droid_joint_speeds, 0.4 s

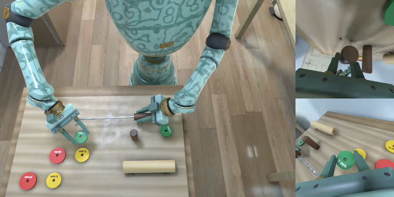R joints -28 58 8 104 100 -34 145, 391 -411 106, 68 39 -62, 47 -88 -4, 49. L joints 28 -3 -49 71 84 -73 131, 360 -170 69, -14 -79 -60, 98 -21 6, 29. Torso joints 466. Base. Camera 650 -220 914, -39 11 -91, 26 97 0

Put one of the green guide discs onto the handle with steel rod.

[0.48, -0.13, 0.18, -0.33, 1.43, -1.02, -0.65, 0.65, -0.40, 0.47, 0.44, 0.67, 0.12, 0.53, -0.95, 1.00, -0.002, 0.000, 0.000, 0.000]
